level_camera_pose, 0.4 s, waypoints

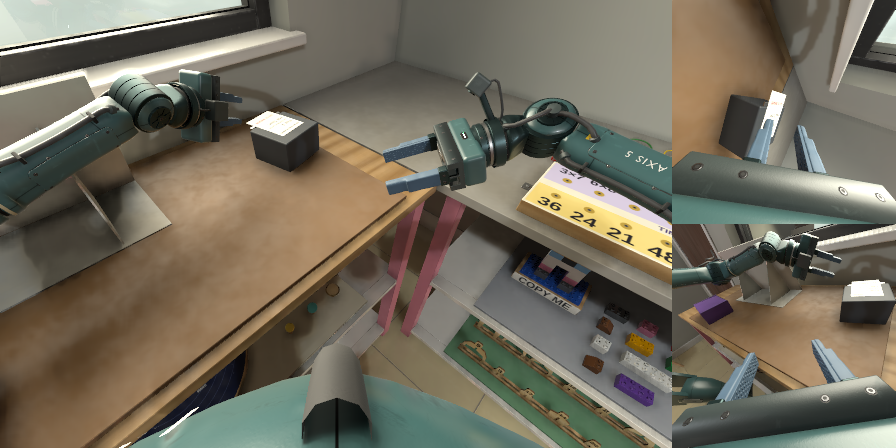R 89 275 386, -93 36 5, 6 2 100, 75. L -206 276 592, 32 44 84, 15 -90 41, 30. Base. Head 0 46. Camera 426, 0 72 70, 100 0 0
R522569347407536505506502600075 L448569398532544584515410541030 B500500500 E500500

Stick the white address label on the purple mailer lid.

L444579400536512592487403518030 E501499
